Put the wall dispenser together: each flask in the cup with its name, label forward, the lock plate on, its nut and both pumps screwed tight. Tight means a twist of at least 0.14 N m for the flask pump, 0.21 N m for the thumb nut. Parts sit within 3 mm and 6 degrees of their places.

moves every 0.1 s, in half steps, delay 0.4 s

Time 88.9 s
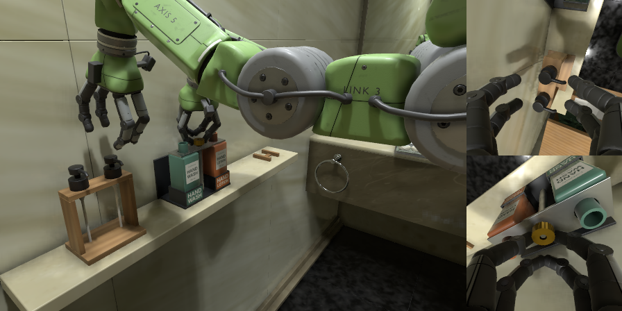C520 R475556445487594532407500462018t517483645i518516645m482505645r482495645e557519409 L443537391474595518583531455059t518537646i518462647m482463647r482537646e518512341

hold
hold
Ri499463478
Ri499464478
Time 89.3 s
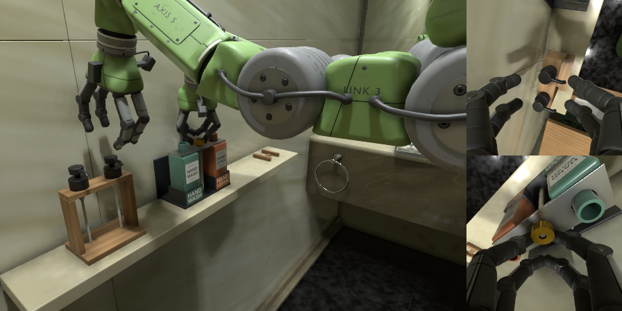C520 R476556446489593534405500468017t517483645i518516645m482505645r482495645e556518409 L443537391474595518583531455059t518537646i518462647m482463647r482537646e518512341

R504498498500500500500i499464479
Ri498464479
Ri498464479
Rt501524488i498464479
Ri498464479
R503498499500500500500i498464479
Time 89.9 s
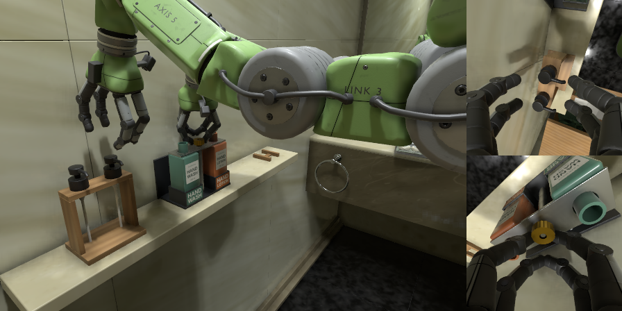C520 R476556446489593534405500469017t518483645i518516645m482505645r482495645e556518409 L443537391474595518583531455059t518537646i518462647m482463647r482537646e518512341

hold
Rm500467475r500533475
Rm500468475r500532475
R503498499m500469475r500531475
Rr500530476
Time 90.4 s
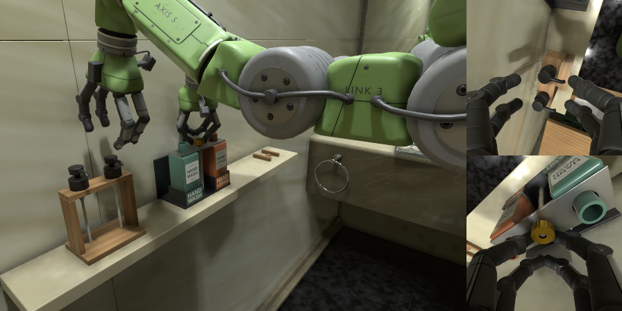C520 R476556446489593534405500469017t518483645i518516645m482505645r482495645e556518409 L443537391474595518583531455059t518537646i518462647m482463647r482537646e518512341

Rm500470476
Rm500471477r500529477
Rt500519492i500472486m500479485r500521485
R505498496t500507497i500490496m500496496r500503496
R506496494498498499500t500499500i500500501m500507501r500493501
R506496494t500499500i500501500m500508501r500492501
R506496494t500499500i500501500m500508502r500492502
R507490490498500499500t500498500i500501499r500495501
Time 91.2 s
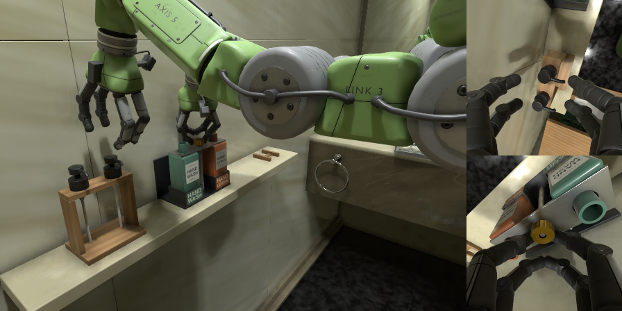C520 R475556446489593534405500469017t518483645i518516645m482505642r482495642e556517409 L443537391474595518583531455059t518537646i518462647m482463647r482537646e518512341

R507482485497498501500t501495499i500503499m500506501r500494501
R505484489497484501500t501494500i500505500m500511502r500490502
R503494495498472499500i500506500m500511502r500490502
R500498500500464500500t500499501i500502501r500493502
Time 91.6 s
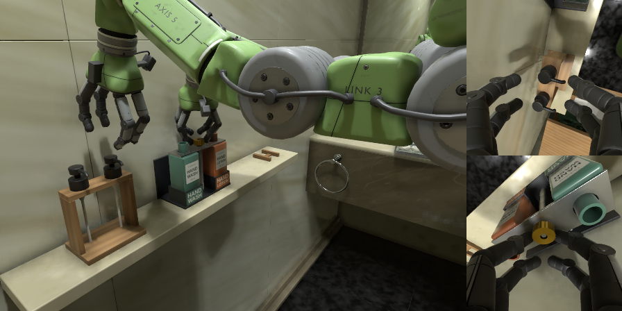C520 R476556445489594533405500468024t518480646i518520646m482513644r482487643e556517409 L443537391474595518583531455059t518537646i518462647m482463647r482537646e518512341

R500500500500462500500t500502501
R500500500500462500500m500501501
R499498497500464500500
R499498497500464500500
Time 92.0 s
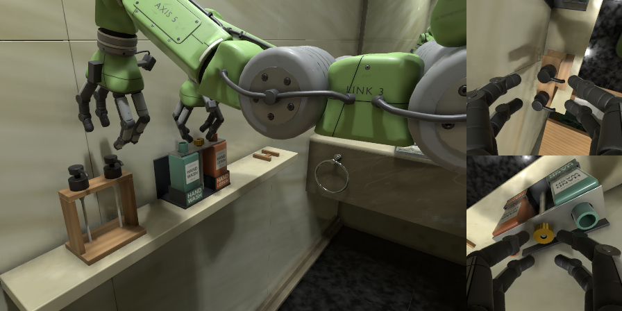C520 R476553443484594530412500452035t519474646i518525646m482524646r482477646e558518409 L443537391474595518583531455059t518537646i518462647m482463647r482537646e517512341

R499498497500464500500m500499500
R499498497499462502500
R501498498500462500500r500500501
R502498497500462500500m500499500r500501501
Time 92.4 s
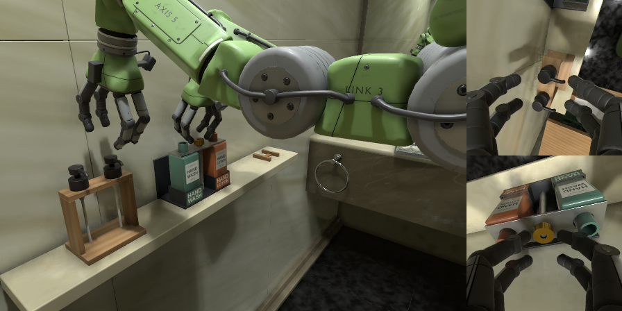C520 R475554443478594525426500433032t518476647i518524647m482525647r482476646e560520410 L443537391474595518583531455059t518537646i518462647m482463647r482537646e517512341

R501498496500464500500
R501500496500464500500r500501500
R501500496499466502500
R502506497499478502500
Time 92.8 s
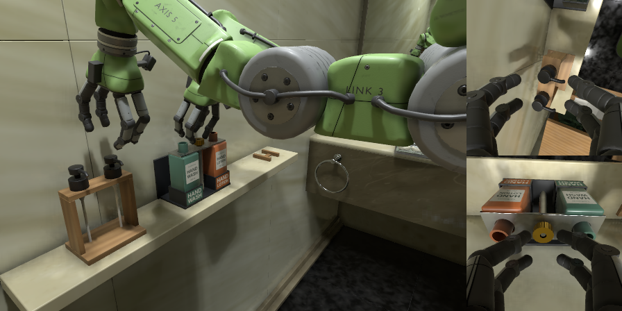C520 R475553442471594517450500414032t518476647i518524647m482524647r482475647e562522412 L443537391474595518583531455059t518537646i518462647m482463647r482537646e517512341

R503514499500492500500
hold
R503504499
hold
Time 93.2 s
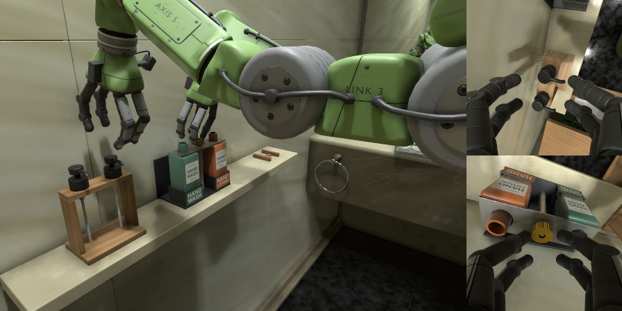C520 R474554441467594510470500405032t518476647i518524647m482524647r482476647e563523413 L443537391474595518583531455059t518537646i518462647m482463647r482537646e517512341

hold
R501500503t500503500i500497500m500497500r500503500
R499500504t500505500i500495500m500495500r500506500
Rt500505500m500495500
R502500501500502500500t500500499i500495500m500495500r500506500
Rt500499500i500500499m500495500r500506500
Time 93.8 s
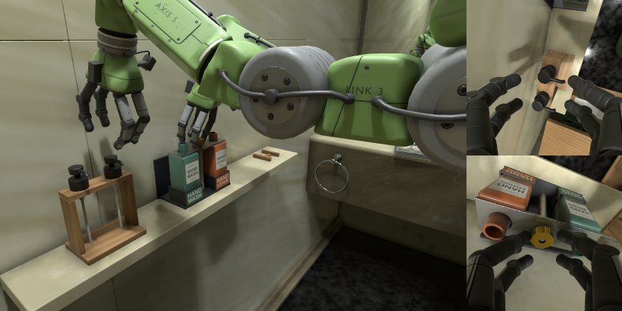C520 R474556441468594510470500404032t518476647i518524647m482524647r482476647e564524413 L443537391474595518583531455059t518537646i518462647m482463647r482537646e517512341

Rm500495500r500506500
R503500499500502500500i500501500m500495500r500506500
Rm500495500r500506500
Rm500495500r500506500
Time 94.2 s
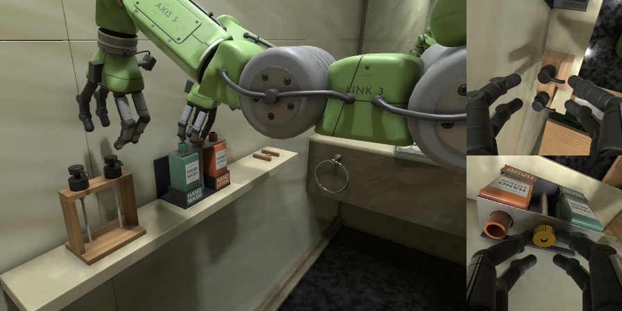C520 R474556442468594510470500405026t519479647i518521647m482519647r482482647e563523413 L443537391474595518583531455059t518537646i518462647m482463647r482537646e517512341

R503500499501502503500m500495500r500506500
Rm500495500r500505500
R503500499500502500500m500495500
Rt500502500i500498500m500498500r500503499
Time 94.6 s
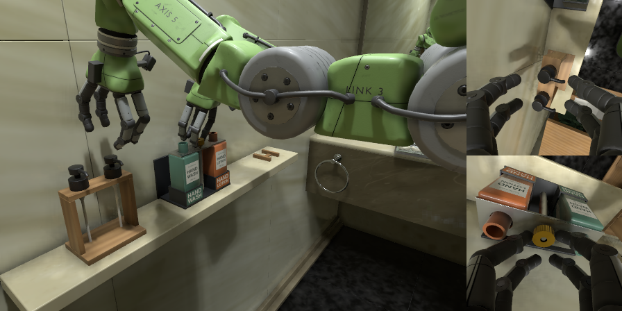C520 R474556442468594510469500405027t518478647i518522647m482513647r482489647e563523413 L443537391474595518583531455059t518537646i518462647m482463647r482537646e517512341

Rt500513496i500483494m500484492r500518491
Rt500524490i500468485m500470481r500532479
Rt500530485i500460477m500462472r500539470
Rt500523489i500468484m500469480r500531478
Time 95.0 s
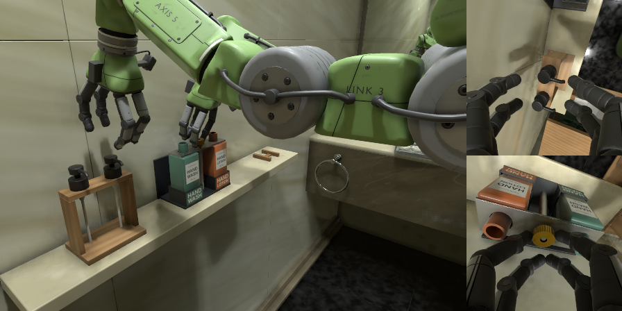C520 R474556442468594511467500405027t518478647i518521647m482508647r482494648e563524413 L443537391474595518583531455059t518537646i518462647m482463647r482537646e517512341

hold
R501498498500502500500t500526487i500463479m500465475r500535474
R502498501500514500500t500527486i500461478m500463473r500537472
R503498502499528502500
